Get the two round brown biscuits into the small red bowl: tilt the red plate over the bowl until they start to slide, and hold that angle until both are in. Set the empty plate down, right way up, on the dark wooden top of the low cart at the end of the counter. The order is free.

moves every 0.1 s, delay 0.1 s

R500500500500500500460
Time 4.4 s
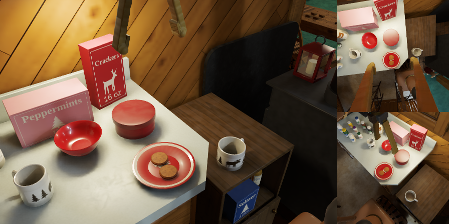C537 R489569410500600500581500559140

R501503500500500500460
R502509500499499501460
R504519499499498501500
R506531499499497502500
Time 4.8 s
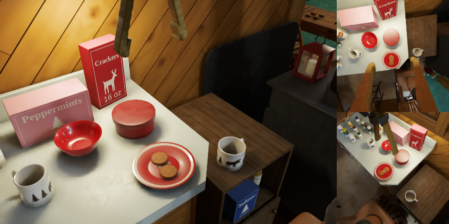C537 R490574410499600499580501560135

R508541499498497503460
R510548499497496503460
R511551499497496503460
R511552499498496504460
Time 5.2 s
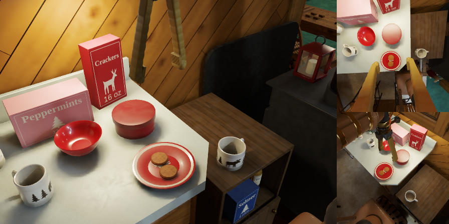C537 R494595410495600494576507564100

R511551499498495504460
R511551498498495503460
R512551499498496503460
R513550499498496503460
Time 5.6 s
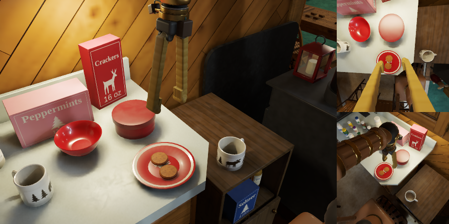C537 R499618409491599489571514569064

R515547499499497503461
R517543498500498502500
R519536498500499501500
R519530499
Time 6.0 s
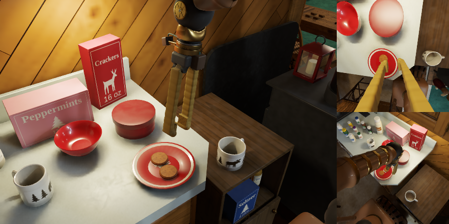C537 R507638409488598487568518571028

R516522499
R510514499
R505507500
hold
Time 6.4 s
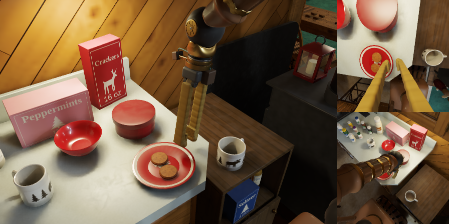C537 R512645409487598487568518571025

R500500500
hold
hold
R500500500
R500502500
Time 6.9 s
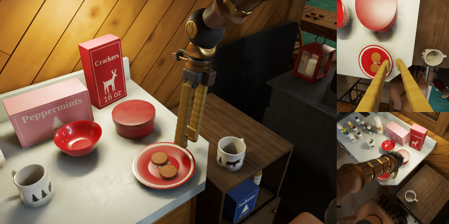C537 R512645409488598487568518571025

R500505500
R500508499
R500510499
R499511500
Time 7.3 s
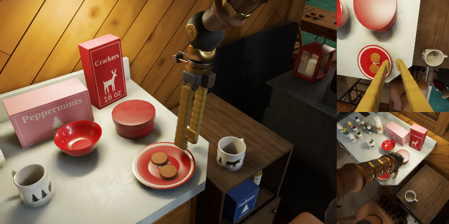C537 R512648408488598487568518571025

R499509500
R500506500
R502503502
R505501504
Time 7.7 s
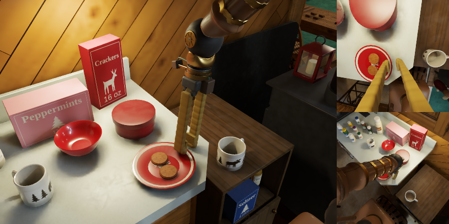C537 R511651408488598487568518571026

R510501510
R516501516
R521501521
R524501525
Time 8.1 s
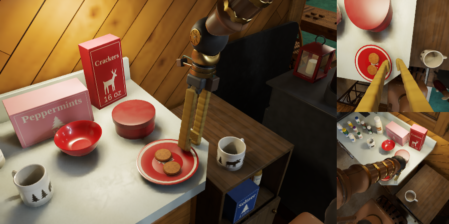C537 R517651414487598487568519571026

R526501527
R526501527
R524501525501500499500
R522501522499501500500
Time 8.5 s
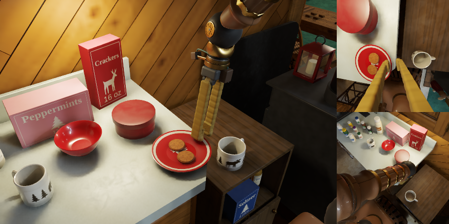C537 R527651425486598486568520571026

R517502516497501503500
R511503510495501506500
R506502505492502508500
R502499502490502510500
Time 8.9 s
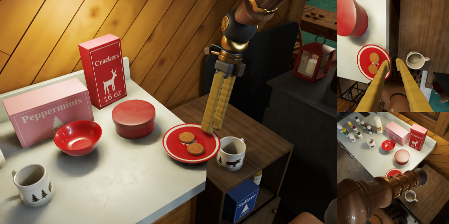C537 R534652431478595479567530568026

R500499499490502512500
R499501497490503513500
R499501496489503513500
R499502496489502512500
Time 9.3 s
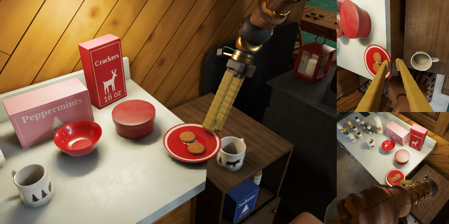C537 R534652431459585466561553559025

R498502496489502512500
R498501496488502513500
R498501496488502513500
R498501496489502513500
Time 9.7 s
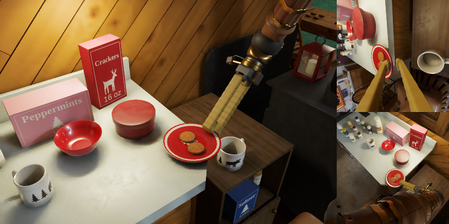C537 R533652429443568454551573546025

R498501495489502513500
R498501495489502513500
R498501495488502513500
R497501495488502513500
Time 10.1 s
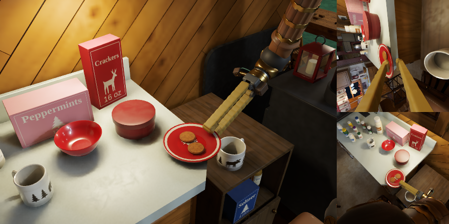C537 R532653427430547447536588531025

R498500496489502512500
R498500496491502511500
R498500497493502509500
R499499496495501506500
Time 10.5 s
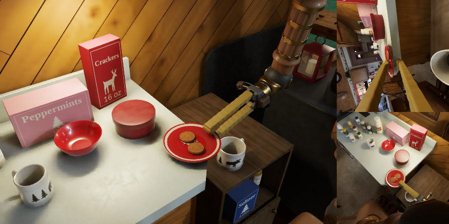C537 R531653425421526444521597516025

hold
hold
R500500500
hold
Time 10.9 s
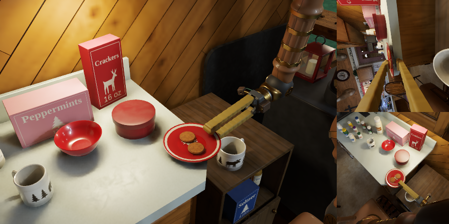C537 R531653424420521443517598512025

R500500500499500500474
hold
hold
hold
hold
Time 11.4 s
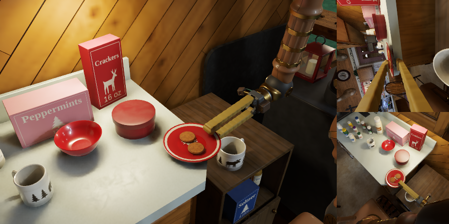C537 R531653424420521443517598512024

hold
hold
hold
hold
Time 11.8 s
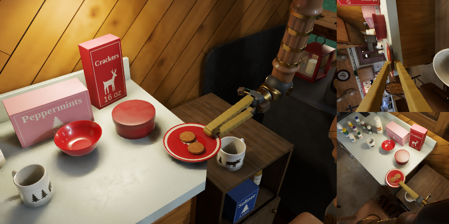C537 R531653424420521443517598512003

R500500499500500500500
hold
R500498499
R499494499
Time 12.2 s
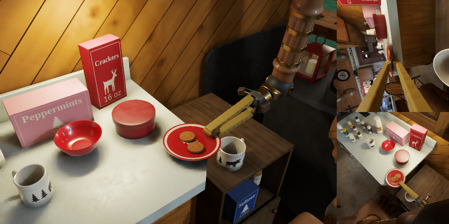C537 R531653424420521444517598512002

R498487499
R497479498
R494473497
R492469496
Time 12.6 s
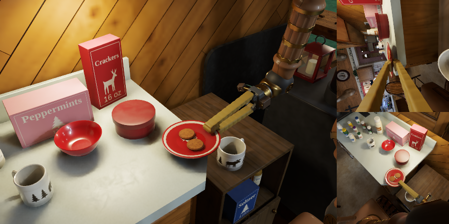C537 R529646423421522443518598512002

R488471493
R483477489
R476483485499500502500
R470489482
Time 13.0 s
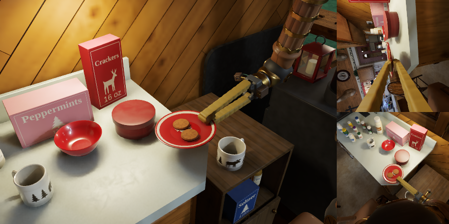C537 R523635419421522443518598513002

R465493480
R463496479
R462497478
R462497477
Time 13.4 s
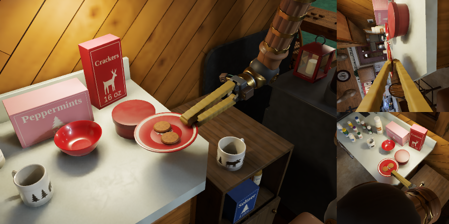C537 R507632410421521443517598512002

R462498477
R462498478499501502500
R462497478
R462497477
